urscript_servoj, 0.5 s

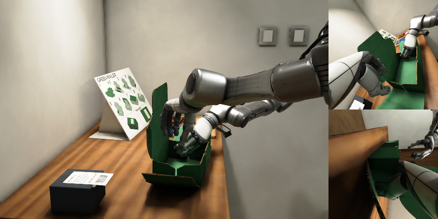R joints 22 40 -50 108 24 -28 -38, 633 -108 26, 75 5 -66, 2 99 10, 0, tips 17 42 133, 24 55 136, 5 56 134, -11 57 131. L joints 57 67 -73 118 61 -23 16, 624 146 166, 17 -23 -96, -50 82 -29, 39, tips 13 -19 134, 25 -75 136, 6 -75 135, -11 -75 131. Torso joints 779. Base. Camera 538 1118 463, 12 -97 -22, -99 -13 -1
servoj([0.3812, 0.6922, -0.8749, 1.8803, 0.4237, -0.4897, -0.6614]) # right
rq_move(255) # right
set_thumb([0.017, 0.042, 0.133]) # right
set_index([0.024, 0.055, 0.136]) # right
set_middle([0.005, 0.056, 0.134]) # right
set_ring([-0.011, 0.057, 0.131]) # right
servoj([1.0018, 1.1645, -1.2826, 2.0532, 1.0593, -0.4056, 0.2715]) # left
rq_move(158) # left
set_thumb([0.013, -0.019, 0.134]) # left
set_index([0.025, -0.075, 0.136]) # left
set_middle([0.006, -0.075, 0.135]) # left
set_ring([-0.011, -0.075, 0.131]) # left
set_torso([0.779])
set_base([0.000, 0.000, 0.0000])

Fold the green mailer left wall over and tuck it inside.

servoj([0.3749, 0.6809, -0.8735, 1.8570, 0.4428, -0.4854, -0.6837]) # right
set_thumb([0.020, 0.069, 0.121]) # right
set_index([0.021, 0.038, 0.128]) # right
set_middle([0.005, 0.049, 0.131]) # right
set_ring([-0.011, 0.055, 0.130]) # right
servoj([1.0860, 1.1574, -1.1668, 1.7941, 2.0978, -0.6817, -0.8462]) # left
rq_move(188) # left
set_thumb([0.014, -0.025, 0.134]) # left
set_middle([0.006, -0.076, 0.135]) # left
set_torso([0.778])
set_base([0.000, 0.000, 0.0006])
